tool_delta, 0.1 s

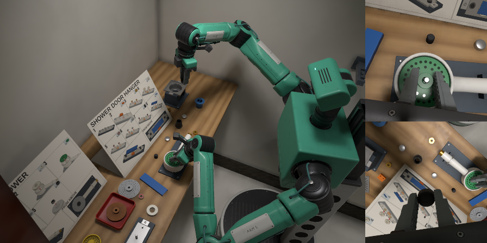R 46 758 969, -1 100 0, 41 1 -91, 25. L 16 1024 757, -52 80 30, 48 -1 88, 22. Camera 1100, 4 72 69, 100 -5 0

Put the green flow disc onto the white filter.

R500500500500500500475 L495500507500500500478
